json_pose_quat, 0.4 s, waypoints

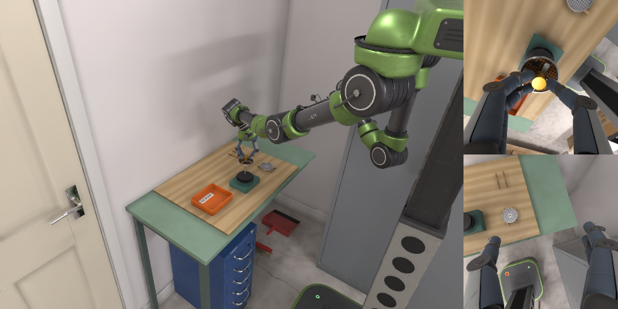R 443 -342 1134, 50 -17 -85, -20 -98 8, 126, tips 0 -75 146, 12 74 147, -12 74 147. L 605 -47 1031, 0 1 -100, -92 -40 0, 18, tips 0 17 146, 12 -18 147, -12 -18 147. Base. Camera -57 962 1795, 50 -68 -53, -80 -60 2
{"right": {"position": [0.443, -0.342, 1.134], "rotation": [0.066, 0.957, -0.085, 0.268], "gripper": 0.126, "thumb": [0.000, -0.075, 0.146], "index": [0.012, 0.074, 0.147], "middle": [-0.012, 0.074, 0.147]}, "left": {"position": [0.605, -0.047, 1.031], "rotation": [0.001, -0.838, 0.546, 0.003], "gripper": 0.018, "thumb": [0.000, 0.017, 0.146], "index": [0.012, -0.018, 0.147], "middle": [-0.012, -0.018, 0.147]}, "base": [0.000, 0.000, 0.000]}

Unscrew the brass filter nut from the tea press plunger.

{"right": {"rotation": [0.067, 0.957, -0.085, 0.268]}, "left": {"position": [0.606, -0.049, 1.031], "rotation": [0.002, -0.965, 0.262, 0.004], "gripper": 0.002, "thumb": [0.000, 0.008, 0.142], "index": [0.012, -0.008, 0.144], "middle": [-0.012, -0.011, 0.144]}}
